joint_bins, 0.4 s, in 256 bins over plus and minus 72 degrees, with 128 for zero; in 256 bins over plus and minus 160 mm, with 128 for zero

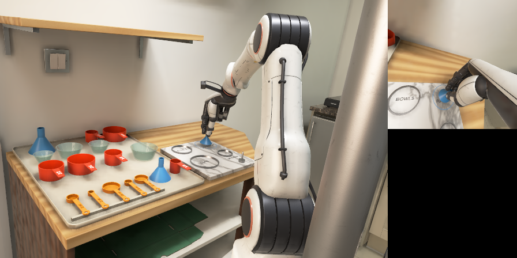R joints 47 21 92 11 35 -30, 575 -461 961, 9 6 -99, 78 -63 3, 0, tips 21 54 177, 34 75 178, 9 74 178, -14 59 85, -31 58 77. Torso joints 430. Base. Camera -110 490 1328, 60 -75 -30, -76 -64 9

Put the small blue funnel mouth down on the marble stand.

128 129 129 130 126 127 0 128 128 128 128 128 128 128 128 128 128 128 128 128 128 128 128 128 128 128
